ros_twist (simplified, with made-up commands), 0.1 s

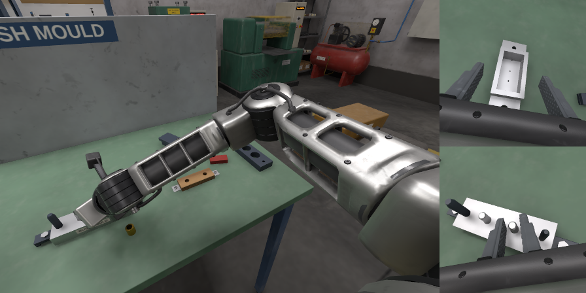R 524 61 924, 64 35 -68, 49 -87 0, 22. L 538 361 952, 76 -11 -64, -14 -99 0, 84. Base. Camera 116 -44 1317, 70 -41 -58, -50 -86 0

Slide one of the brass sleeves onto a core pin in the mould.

right_twist: {linear: {x: -0.035, y: -0.021, z: 0.059}, angular: {x: 0.00, y: 0.00, z: 0.00}}
right_gripper: {position: 0.022}
left_twist: {linear: {x: 0.000, y: 0.000, z: 0.000}, angular: {x: 0.00, y: 0.00, z: 0.00}}
left_gripper: {position: 0.084}
cmd_vel: {linear: {x: 0.000, y: 0.000}, angular: {z: 0.00}}
